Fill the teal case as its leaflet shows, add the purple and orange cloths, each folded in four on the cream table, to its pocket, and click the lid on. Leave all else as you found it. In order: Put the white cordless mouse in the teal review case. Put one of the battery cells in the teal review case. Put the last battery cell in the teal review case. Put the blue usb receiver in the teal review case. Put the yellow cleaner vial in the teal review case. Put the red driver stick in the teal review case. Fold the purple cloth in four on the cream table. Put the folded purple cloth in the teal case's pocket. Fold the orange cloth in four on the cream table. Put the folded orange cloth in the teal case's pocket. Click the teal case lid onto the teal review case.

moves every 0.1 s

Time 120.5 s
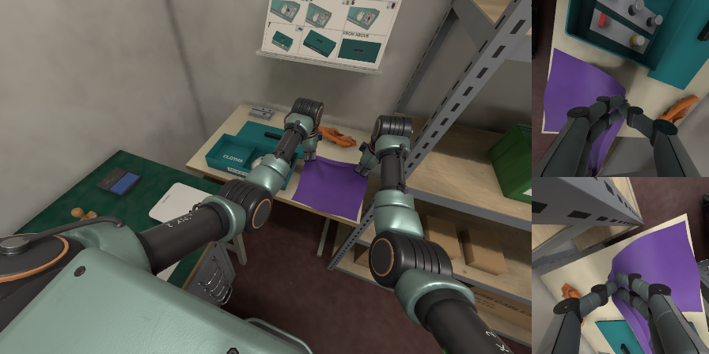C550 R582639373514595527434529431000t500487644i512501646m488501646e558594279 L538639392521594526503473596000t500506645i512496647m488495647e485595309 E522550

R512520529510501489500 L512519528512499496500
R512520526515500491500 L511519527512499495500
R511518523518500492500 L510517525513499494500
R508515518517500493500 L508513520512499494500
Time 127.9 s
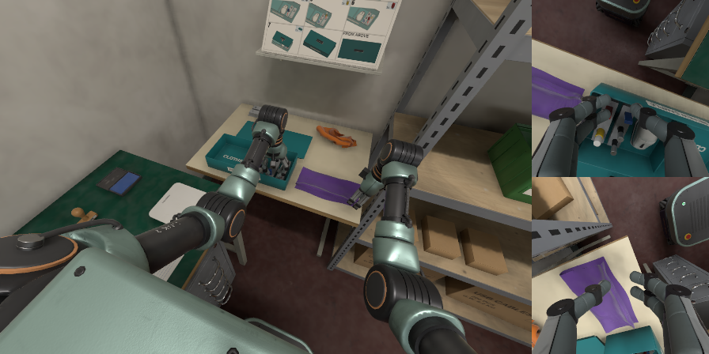C550 R574649349491599512431502427026t500478645i512521647m488521646e557609268 L504648379503600499400503509026t500522645i512479647m488479646e470606308 E522550

hold
hold
R499499500 L499499498
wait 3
B501500496
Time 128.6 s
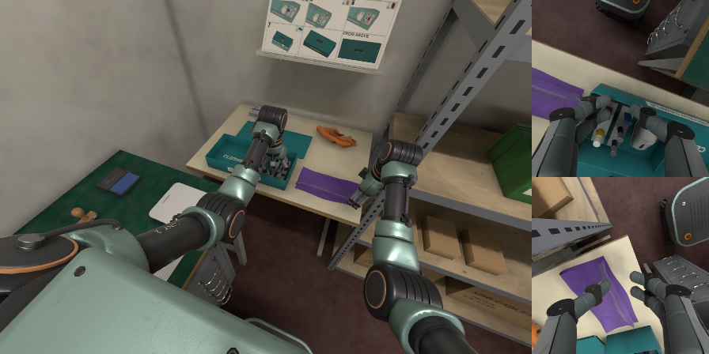C550 R574649349491599512431502427026t500478645i512521647m488521646e557609268 L504648379503600499400503509026t500522645i512479647m488479646e470607308 E522550

B503500483
B506500465
B508500448
R502500499 B510500437
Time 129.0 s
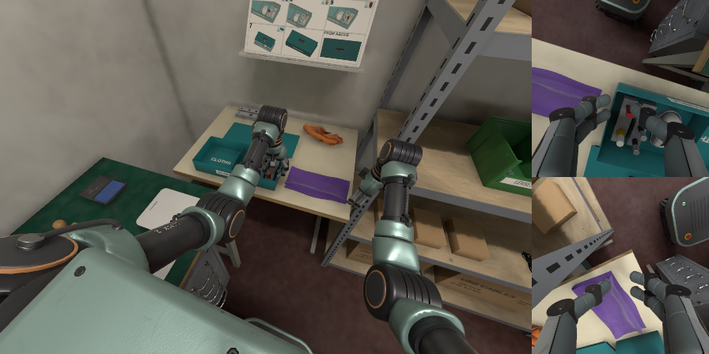C550 R574649350491599512431503427026t500478645i512521647m488521646e558609268 L504648379504600499400504509026t500522645i512479647m488479646e471607308 E522550

B511500433
B510500436
B508500444
B506500459
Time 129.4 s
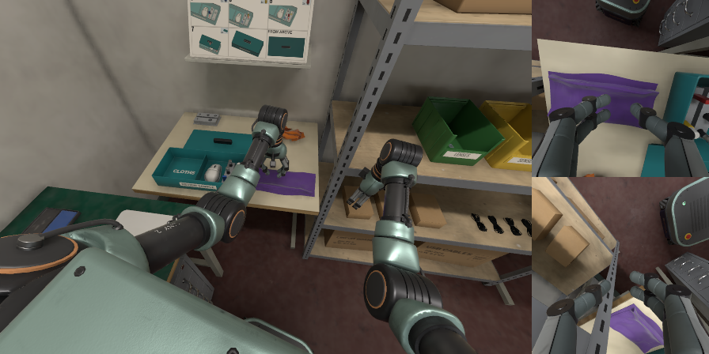C550 R574649349491599512431502427026t500478645i512521647m488521646e557609267 L504648379503600499400503509026t500522645i512479647m488479646e470607308 E522550

B503500478
hold
hold
hold
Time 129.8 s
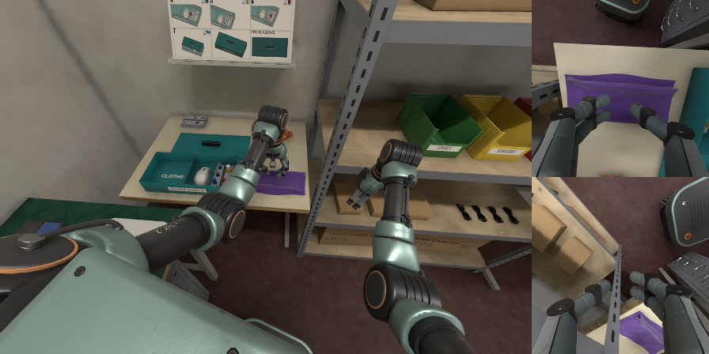C550 R574649349491599512431502427026t500478645i512521647m488521646e557609268 L504648379503600499400503509026t500522645i512479647m488479646e470607308 E522550

hold
hold
hold
hold
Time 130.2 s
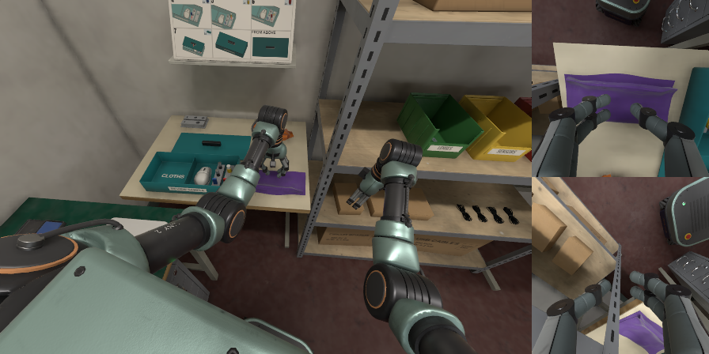C550 R574649349491599512431502427026t500478645i512521647m488521646e557609268 L504648379503600499400503509026t500522645i512479647m488479646e470607308 E522550

hold
L501508502t500505500i500494500m500494500
L503519506t500514500i500486500m500486500
L504530510500501501500t500516500i500484500m500484500
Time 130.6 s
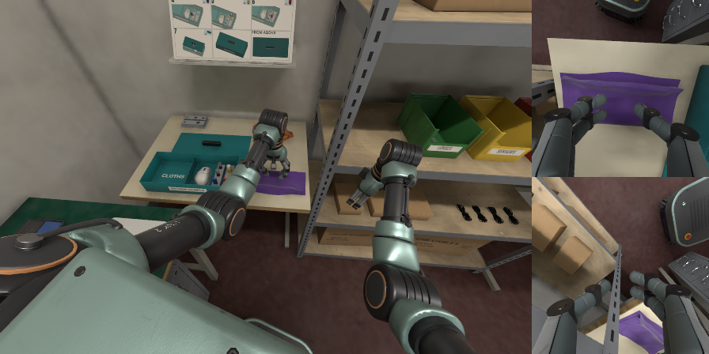C550 R574649350491599512431502427026t500478645i512521647m488521646e557609268 L505654381503600499400503509043t500531645i512471647m488471647e470606309 E522550

L504534512
L503532509501501501500
L501525504501501500500
L501517500
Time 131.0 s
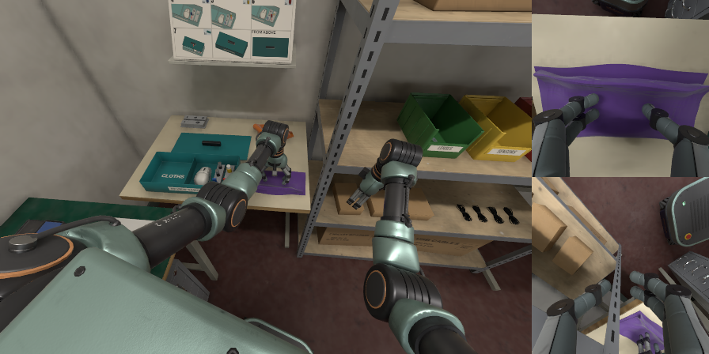C550 R574649349491599512431502427026t500478645i512521647m488521646e557609268 L506666384502600499401502511059t500539645i512462647m488463646e471602312 E522550

L500512499
L500506498
hold
hold
Lt500500501
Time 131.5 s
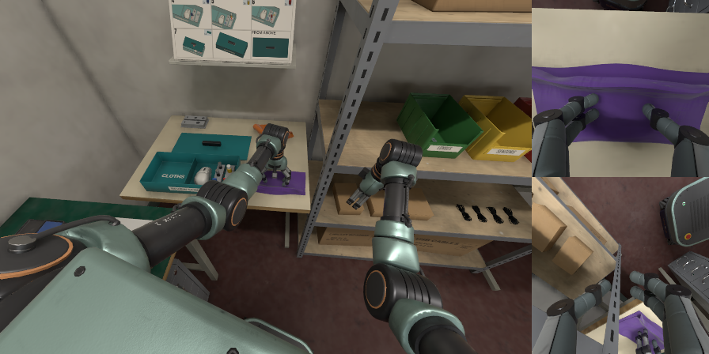C550 R574649350491599512431502427026t500478645i512521647m488521646e557609268 L506668385502600500401502511060t500539645i512462646m488462646e471601313 E522550

hold
Lt500496501i500504500m500504500
Lt500495500i500505500m500505500
hold
Lt500495500i500505500m500505500
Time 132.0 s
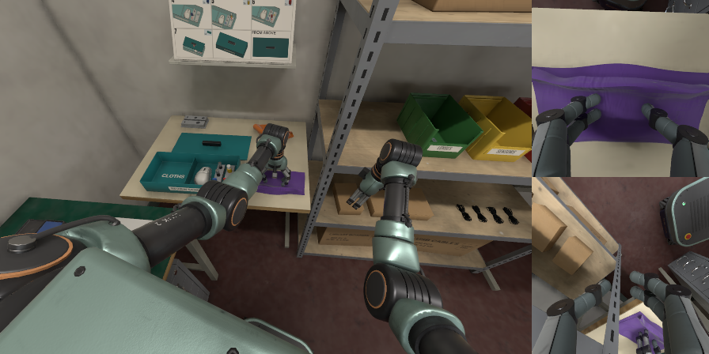C550 R574649350491599512431502427026t500478645i512521647m488521646e557609268 L506668385501600500401501511055t500538645i512466647m488466646e471601313 E522550

Lt500495500i500505500m500505500
Lt500495500i500505500m500505500
Lt500495500i500505500m500505500
Lt500495500i500505500m500505500
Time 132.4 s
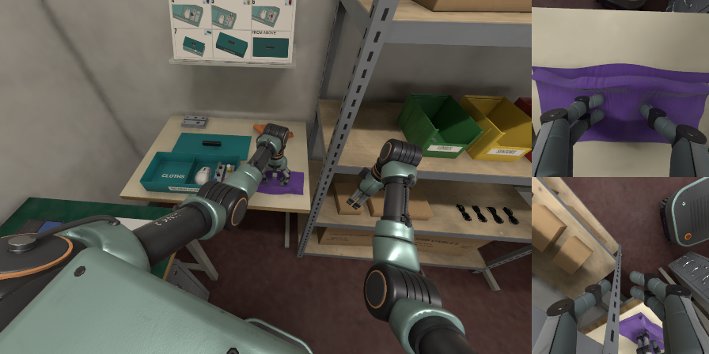C550 R574649350491599512431502427026t500478645i512521647m488521646e557609268 L506668385501600500401501511049t500536646i512470647m488470647e471601313 E522550

Lt500499500i500505500m500505500
Li500505500m500505500
Li500505500m500505500
Li500505500m500505500
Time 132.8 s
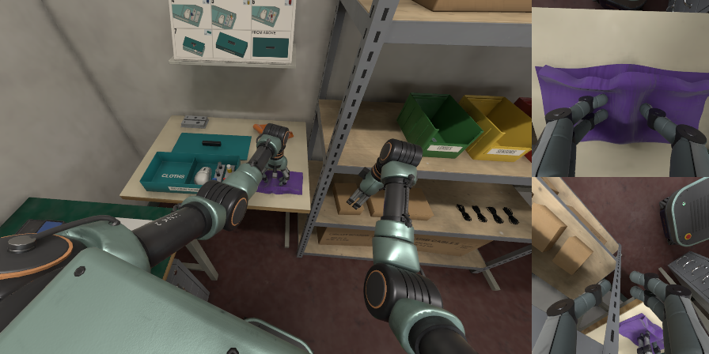C550 R574649350491599512431502427026t500478645i512521647m488521646e557609268 L506668385502600500401501511043t500536645i512475647m488476647e471601313 E522550

Li500505500m500505500
Li500505500m500505500
Li500505500m500505500
Li500505500m500505500
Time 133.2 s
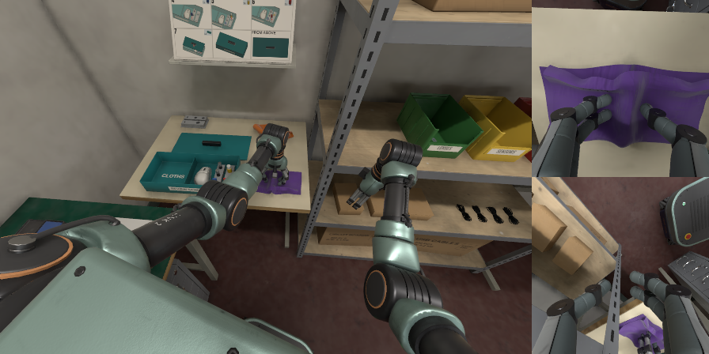C550 R574649350491599512431502427026t500478645i512521647m488521646e557609268 L506668385502600500401502511039t500536645i512480647m488481647e471601313 E522550

Li500505500m500505500
Li500505500m500505500
Li500505500m500505500
Lt500499500i500505500m500506500
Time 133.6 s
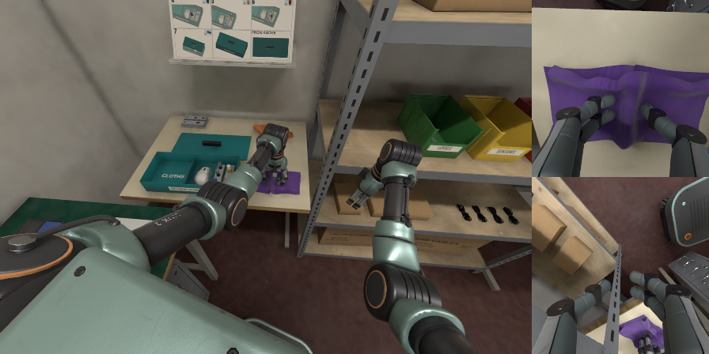C550 R574649350491599512431502427026t500478645i512521647m488521646e557609268 L506668385502600500401502511033t500536645i512486647m488486647e471601313 E522550

Li500505500m500506500
Li500505500m500506500
Li500505500m500506500
Lt500499500i500505500m500506500
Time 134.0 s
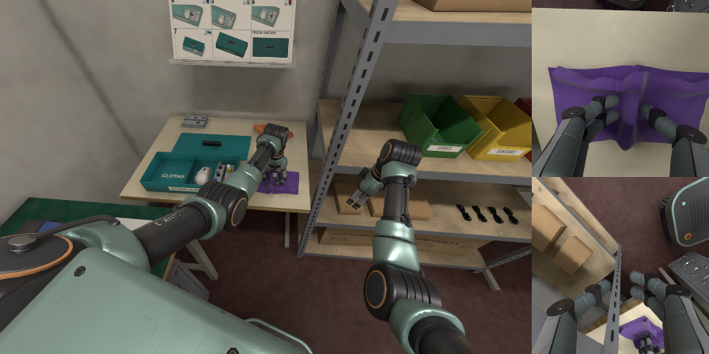C550 R574649350491599512431502427026t500478645i512521647m488521646e557609268 L506668385502600500401502511028t500536645i512491647m488492647e471601313 E522550

Li500505500m500506500
Li500505500m500506500
Li500506500
Lt500494499i500504498m500504498
